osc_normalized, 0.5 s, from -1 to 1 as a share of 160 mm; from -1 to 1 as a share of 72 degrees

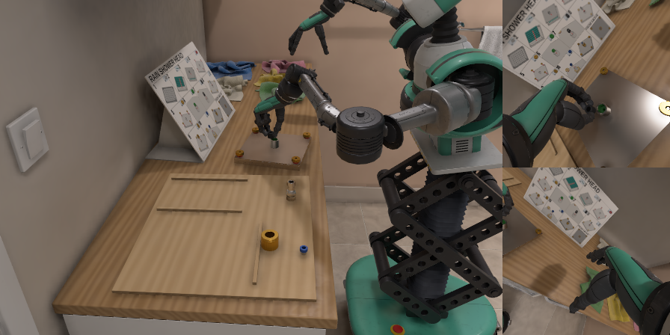R 400 -328 239, 0 0 -100, 100 0 0, 96, tips 15 -12 123, 21 106 124, 4 106 125, -13 107 122, -28 104 102. L 516 -8 78, 0 -1 -100, -87 49 0, 11, tips 16 -33 125, 25 -60 126, 7 -60 125, -10 -43 56, -22 -42 51. Base. Camera 446 1185 625, 10 -87 -49, -100 -10 -3

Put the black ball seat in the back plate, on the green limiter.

[0.000, 0.000, 0.000, 0.000, 0.000, 0.000, -1.00, 0.000, 0.000, 0.000, 0.000, 0.000, 0.000, 0.000, 0.000, 0.000, 0.000, 0.000, 0.000, 0.000, 0.000, 0.000, -0.030, -0.047, -0.017, 0.000, 0.000, 0.000, 1.00, 0.000, 0.000, 0.000, 0.000, 0.000, 0.000, 0.000, 0.000, 0.000, 0.000, 0.000, 0.000, 0.000, 0.000, 0.000, 0.000, 0.000, 0.000]
